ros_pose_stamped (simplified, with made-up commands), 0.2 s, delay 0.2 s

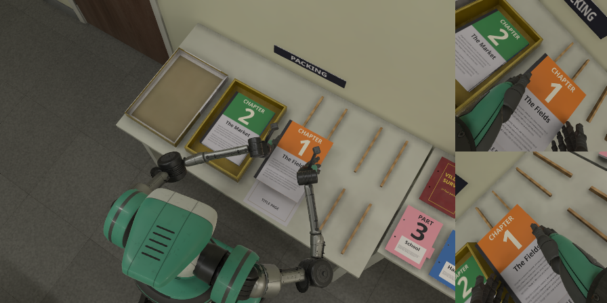R 582 -181 887, 26 74 -62, 37 -67 -64, 31, tips 56 104 74, 27 145 95, 4 156 99, -18 147 95, -40 124 85. L 586 -132 891, 15 -78 -61, -46 -60 65, 31, tips 56 -104 75, 27 -145 95, 4 -155 99, -18 -146 96, -40 -122 85. Base. Camera -48 -356 2639, 29 24 -93, 48 -87 -7
right_pose: {position: {x: 0.5819, y: -0.1810, z: 0.8868}, orientation: {x: -0.891, y: -0.121, z: -0.201, w: 0.388}}
right_gripper: {position: 0.0315}
right_thumb: {thumb_x: 0.0557, thumb_y: 0.1039, thumb_z: 0.0745}
right_index: {index_x: 0.0265, index_y: 0.1450, index_z: 0.0954}
right_middle: {middle_x: 0.0038, middle_y: 0.1557, middle_z: 0.0985}
right_ring: {ring_x: -0.0183, ring_y: 0.1471, ring_z: 0.0951}
right_little: {little_x: -0.0397, little_y: 0.1237, little_z: 0.0845}
left_pose: {position: {x: 0.5864, y: -0.1322, z: 0.8906}, orientation: {x: 0.878, y: -0.183, z: 0.171, w: 0.407}}
left_gripper: {position: 0.0314}
left_thumb: {thumb_x: 0.0557, thumb_y: -0.1038, thumb_z: 0.0747}
left_index: {index_x: 0.0266, index_y: -0.1450, index_z: 0.0955}
left_middle: {middle_x: 0.0041, middle_y: -0.1554, middle_z: 0.0993}
left_ring: {ring_x: -0.0182, ring_y: -0.1464, ring_z: 0.0955}
left_little: {little_x: -0.0396, little_y: -0.1225, little_z: 0.0850}
base: {forward: 0.0000, left: 0.0000, turn_left: 0.000}

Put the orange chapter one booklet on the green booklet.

right_pose: {position: {x: 0.5955, y: -0.0866, z: 0.9098}, orientation: {x: -0.888, y: -0.120, z: -0.196, w: 0.399}}
right_gripper: {position: 0.0165}
right_thumb: {thumb_x: 0.0559, thumb_y: 0.1035, thumb_z: 0.0746}
right_index: {index_x: 0.0265, index_y: 0.1452, index_z: 0.0954}
right_middle: {middle_x: 0.0070, middle_y: 0.1457, middle_z: 0.1097}
right_ring: {ring_x: -0.0172, ring_y: 0.1394, ring_z: 0.1026}
right_little: {little_x: -0.0399, little_y: 0.1243, little_z: 0.0842}
left_pose: {position: {x: 0.6001, y: -0.0486, z: 0.9131}, orientation: {x: 0.873, y: -0.188, z: 0.162, w: 0.421}}
left_gripper: {position: 0.0162}
left_thumb: {thumb_x: 0.0556, thumb_y: -0.1038, thumb_z: 0.0746}
left_index: {index_x: 0.0265, index_y: -0.1452, index_z: 0.0954}
left_middle: {middle_x: 0.0053, middle_y: -0.1455, middle_z: 0.1104}
left_ring: {ring_x: -0.0160, ring_y: -0.1388, ring_z: 0.1043}
left_little: {little_x: -0.0397, little_y: -0.1225, little_z: 0.0850}
base: {forward: 0.0000, left: 0.0001, turn_left: 0.000}
